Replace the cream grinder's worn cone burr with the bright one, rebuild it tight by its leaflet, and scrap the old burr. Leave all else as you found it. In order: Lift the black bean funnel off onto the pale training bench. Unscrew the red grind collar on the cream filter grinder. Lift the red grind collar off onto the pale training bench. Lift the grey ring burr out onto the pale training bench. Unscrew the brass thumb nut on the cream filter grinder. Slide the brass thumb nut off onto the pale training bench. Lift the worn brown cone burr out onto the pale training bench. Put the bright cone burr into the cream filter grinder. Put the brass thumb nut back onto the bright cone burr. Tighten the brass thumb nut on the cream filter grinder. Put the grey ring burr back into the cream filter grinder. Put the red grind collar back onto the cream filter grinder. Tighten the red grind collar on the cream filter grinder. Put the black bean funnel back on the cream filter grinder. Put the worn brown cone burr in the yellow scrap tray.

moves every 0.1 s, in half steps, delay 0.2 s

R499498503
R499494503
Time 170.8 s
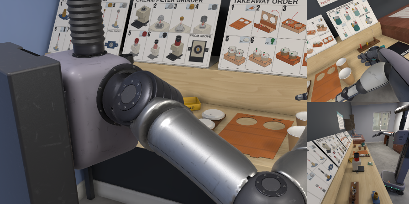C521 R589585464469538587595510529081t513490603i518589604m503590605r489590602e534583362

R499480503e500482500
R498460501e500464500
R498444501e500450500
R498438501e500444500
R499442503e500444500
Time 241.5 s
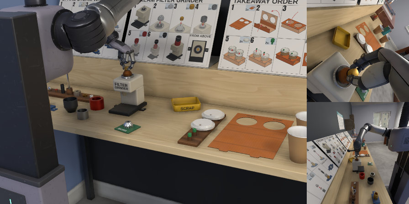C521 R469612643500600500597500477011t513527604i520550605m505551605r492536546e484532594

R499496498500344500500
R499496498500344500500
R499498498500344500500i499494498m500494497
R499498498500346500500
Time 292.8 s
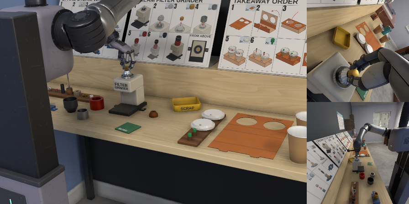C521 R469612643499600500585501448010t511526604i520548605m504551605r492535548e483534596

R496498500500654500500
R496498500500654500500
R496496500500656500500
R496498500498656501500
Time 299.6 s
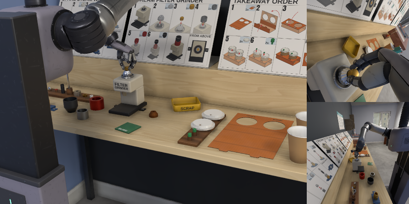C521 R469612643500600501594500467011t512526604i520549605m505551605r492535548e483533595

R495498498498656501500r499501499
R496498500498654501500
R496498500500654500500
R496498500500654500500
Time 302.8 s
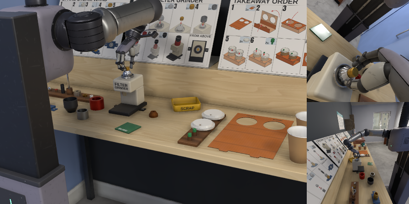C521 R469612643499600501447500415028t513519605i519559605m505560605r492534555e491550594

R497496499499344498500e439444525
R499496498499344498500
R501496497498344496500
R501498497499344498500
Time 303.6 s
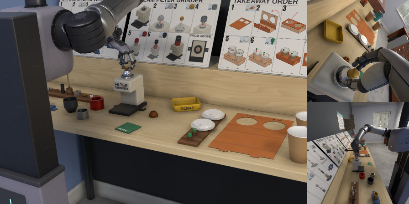C521 R469612643500600501585501447028t513519605i519559605m505560605r492534555e481537597

R497498497500344500500
R497498497500344500500
R495498498500344500500
R495498498500344500500
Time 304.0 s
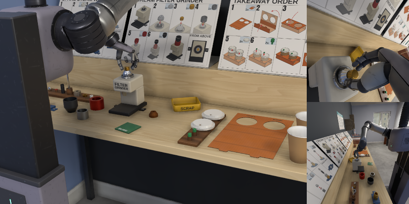C521 R469612643500600500593500537028t513519605i519559605m505560605r492534555e490527587

R494498496500346500500t500505500i500497500m500496500
R496498495500358500500t500506500i500496500m500495500
R498496496502376499500m500495500
R500496500504416498500t500505500i500496500m500495500
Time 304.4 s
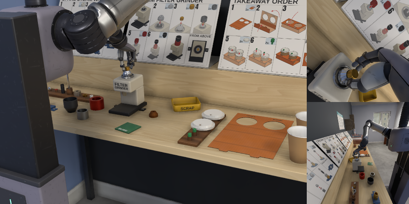C521 R469612643499600499545501589024t513521605i519558605m505558605r492534555e499524578

R501496502502452499500t500505500i500496500m500495500
R499498503t500505500i500496500m500495500
R498498501500494500500t499500500i500496500m500495500
Ri500495500m500500499
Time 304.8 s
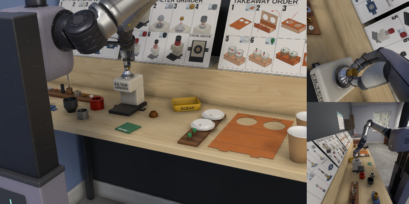C521 R469611643500600500500500600014t513525605i519552605m505552606r492534555e503522570

Rt500509497i500498499m500497498
R497500499500504500500t501517495i499496498m500495497r500500498
R497500499500516500500t501519494i499495498m500493497
R498500501500536500500t501514496i499496499m500494498r500500497e501514513
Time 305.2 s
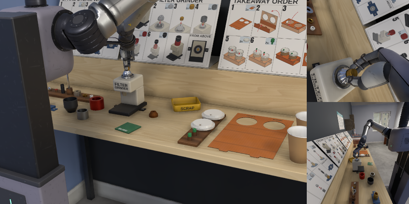C521 R469612643500600500500500600012t513526605i520551605m505551605r492534555e503522570

R499500503500574500500t501514496
R499500503500610500500i499495498r500500498
R499500503500638500500t502515495i499494498m499493497r500500498
R499500503502650499500t502517495i499493498m499492497r500500498
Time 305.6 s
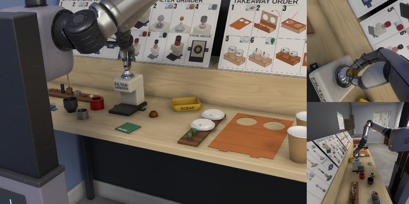C521 R469612642500600500523500597012t513527605i520551605m506551605r492534552e503524571

R498500501501654497500t502519493r500500498
R498500501501656497500r500500498e427532583
R498500501499656498500i499494498r500500498
R498500501499658498500t503519493r500501498
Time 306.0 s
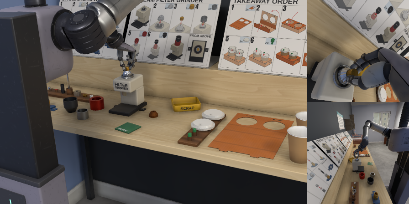C521 R469612643499600500585501553011t512526605i520550605m505550605r492534550e494525583

R497500499497658499500
R497500499498658501500
R497500499498656501500
R497500499500656500500t504519494m500492496r500501499
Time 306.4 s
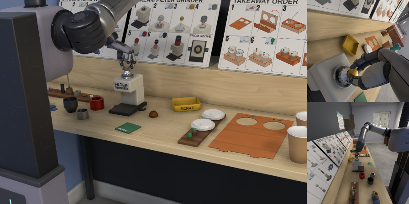C521 R469612643500600500596500473011t512527605i520550605m505550605r492535548e485532594

R497498499500656500500
R498498501500656500500
R498498501500656500500
R498500501500656500500
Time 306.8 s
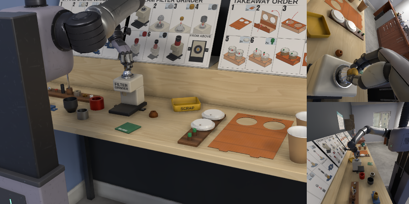C521 R469612643500600501535501406011t514528605i520551605m506551605r492536547e481542599

R499500498500656500500t502517494i498491497m499490496
R499498498498656501500
R497500499498656501500
R497498499499654503500e597498422
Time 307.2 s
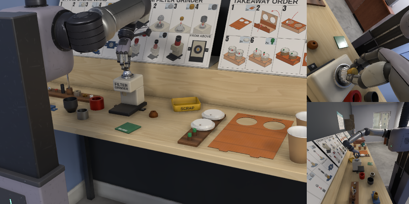C521 R469612643501600501454501411011t514528605i520552605m505551605r492536547e488546596

R497498499498636501500
R497498499499616503500e577500422
R498498501501598502500e562498429
R496498502500590500500
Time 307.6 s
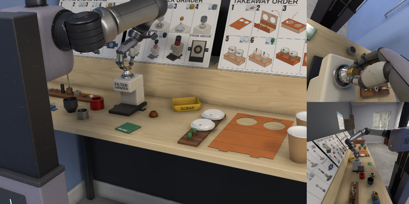C521 R469612643500600500408500460011t512527605i520551605m505550605r492536547e499546587

R496498502500586500500
R496498502500582500500
R496498502501560502500t507518493i499493497m499491496
R498498501501536502500
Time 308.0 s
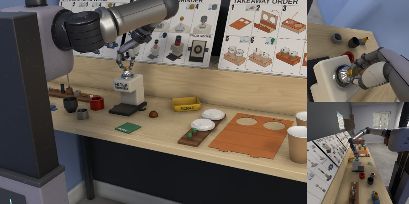C521 R469612643500600500401500513011t510527605i520550605m505551605r492536547e509544575

hold
R496498502
hold
Rt508518494
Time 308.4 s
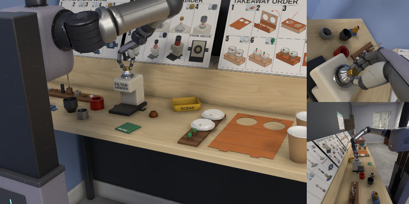C521 R469612642500600500404500528010t511528604i520550605m504550605r492536547e510542572

R496496502500504500500
R496496502499522498500
R496496502500542500500
R496496500500542500500
hold
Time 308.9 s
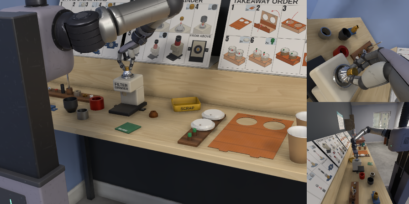C521 R469612643500600500406500533010t511528604i520550605m504549605r492536547e511541571

hold
Rt510518493i498492497
hold
hold
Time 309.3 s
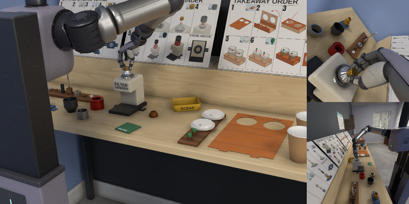C521 R469612643499600500412499547010t510528604i520550605m504549605r492536547e511539569

Rt508514496i498494498m500495498
Rt503505499i499498499m500498499
R496494502t500499500i500501500m500501500
R496492502499498498500t500498500i500502500m500502500
R497492499499490498500t501497500i500503500m500503500
R497492499499472498500t501497500i500504500m500505500
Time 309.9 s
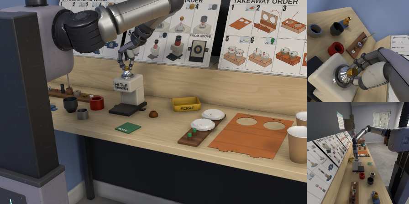C521 R469612643499600500412499547013t510525605i521552605m504550605r492536547e511539569

R497494499500436500500t502490499i500511500m500511500r500499504
R497496499500400500500t502492500i500508501r500498505
R498498501500374500500m501507500r500498506
R496498500500362500500t501499500i499502500r500499505
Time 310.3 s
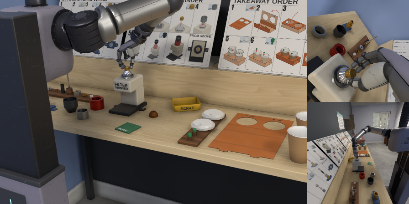C521 R469611643500600500407500536022t511521605i521557605m504556605r492536547e510540571

R496498500500356500500
R495498498498354501500r500500502
R496498500498354501500
R496498500498354501500r500500501
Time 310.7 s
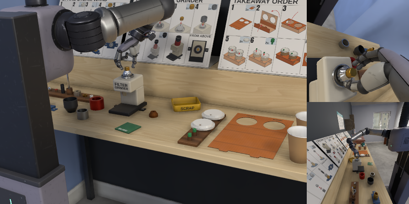C521 R469611643501600501409501459034t512516604i520562605m505563605r492534554e500548587

R497496499500354500500
R497498499499354498500e428484545
R497498499499354498500e435460531
R497496499498354496500
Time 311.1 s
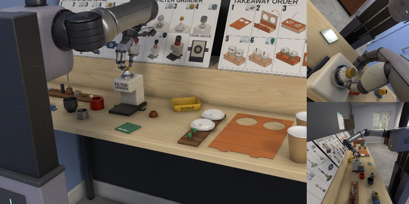C521 R469611643499600501464500407034t512516604i520563605m505563605r492534555e487549597

R499496498499354498500e466440506
R499496498499354498500
R499498498499354498500
R499498498499354498500
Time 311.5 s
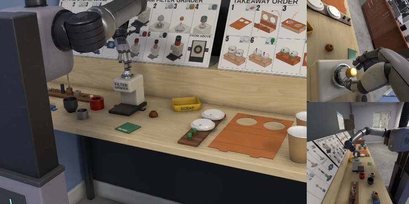C521 R469611643500600501540501408034t512516604i520563605m505563605r492534555e481540599

R499498498499354498500
R499498498500354500500
R497498497500354500500
R497498497500358500500
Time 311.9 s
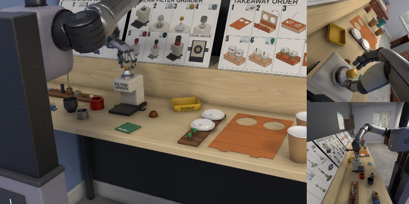C521 R469611643500600500593500463034t512516604i520563605m505563605r492534555e483532595

R495498498500380500500
R497494497499408498500t500495500i500504500m500504500
R495478498500442500500t500487500i500513500m500513500
R493462499t500486500i500513500m500513500
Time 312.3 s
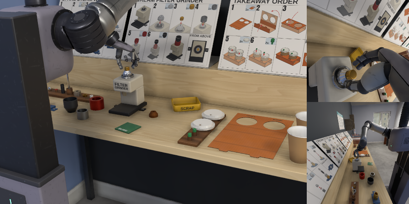C521 R469611643500600500596500527034t512516604i520563605m505563605r492534555e489527588

R470454496508478508500t500490500
R443458490514478516500
R421472485519472524500
R412486480521470528500
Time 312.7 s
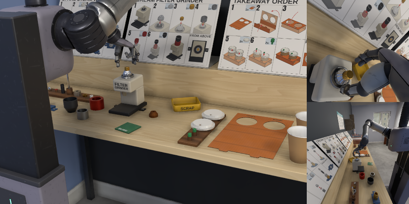C521 R467606643498600502585501552061t512503605i520576605m505576605r492534556e493522582

R412504474523468527500
R413520471524468529500
R417538465524466529500e527542501
R420552459524466529500e531558506
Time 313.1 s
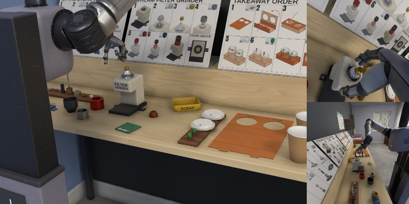C521 R454604640484598512575505566062t512502604i520576605m505576605r492534556e495522580

R429566453524466529500e536576508
R435578448524466529500e540592506
R444588444522466530500e545612498
R454596440523466531500e546626486
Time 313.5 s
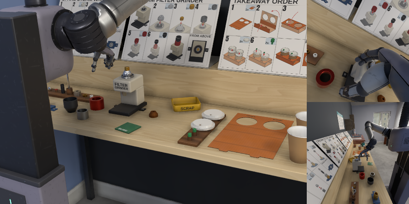C521 R442612634467592519561506579062t512502604i520576605m505576605r492534556e500532581

R464604435525468531500e553638468
R475606430524468529500
R486598434522472525500
R492584442518476521500
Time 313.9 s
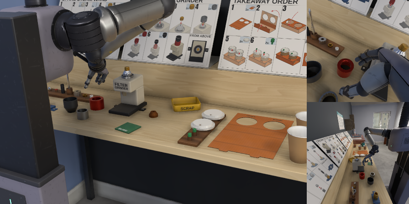C521 R435624627451584522548505588062t512502604i520576605m505576605r492534556e506547580

R496556460
hold
hold
hold
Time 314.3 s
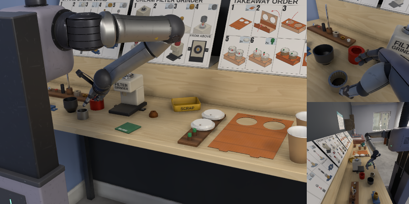C521 R433638618438575523535500593062t512502604i520576605m505576605r492534556e511564571

hold
hold
R489514509t500503500i500498500m500498500
R477528517501498502500t500506500i500496500m500497500
R466540522t500502500i500498500m500498500
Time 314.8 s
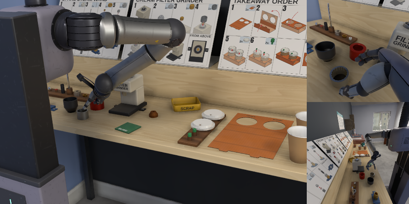C521 R433640616437574523534500594062t512502604i520576605m505576605r492534556e512565570

R462542519t500506500i500496500m500497500r500500499
R463542516500500500500t500503500i500496500m500497500r499500500
R464538514t500504500i500494500m500495500r499500500
R474526510t500504500i500494500m500495500r500500501
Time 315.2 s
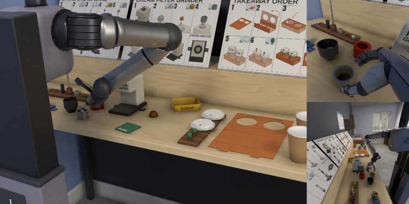C521 R428645619436574522533500594053t513507605i520572605m505573605r492534555e507572576

Rt500504500i500495500m500495500
R492506501t500504500i500495500m500495500
Rt500499500i500498500m500495500
Ri500501500m500495500
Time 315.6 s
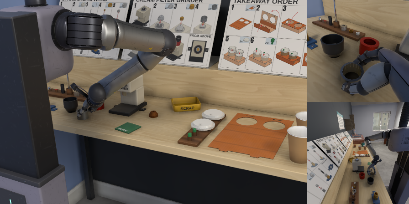C521 R425649621437574523533500594045t513510605i520566605m505568605r491534556e504575578

Rt500505500i500498500m500498500r500500499
Rt501515498i500494499m500496498r500500498
R500498500t501523496i499490499m500493498r500500497
R500496500m500492498
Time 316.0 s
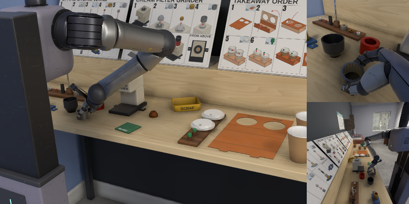C521 R424650621437574523534500594043t513509605i520566605m505565605r492534556e504575578

R500484500t501521496i499489499m499490498r500500498
R501468502i499489498m499489497r500500498
R511440510500504500500t502520496r500500498e519456494
R525416522500506500500r500500498e527432488
